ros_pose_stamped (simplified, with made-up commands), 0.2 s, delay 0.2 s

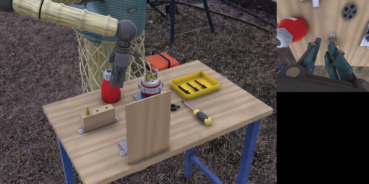R 631 -356 165, -9 -19 -98, 91 -40 -1, 22. Base. Camera 1723 -944 913, -71 45 -54, 55 84 -2
pose: {position: {x: 0.6314, y: -0.3558, z: 0.1649}, orientation: {x: 0.833, y: 0.543, z: -0.089, w: 0.054}}
gripper: {position: 0.0221}
base: {forward: 0.0000, left: 0.0000, turn_left: 0.000}

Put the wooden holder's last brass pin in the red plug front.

pose: {position: {x: 0.6674, y: -0.4676, z: 0.1506}, orientation: {x: 0.974, y: 0.225, z: -0.029, w: 0.004}}
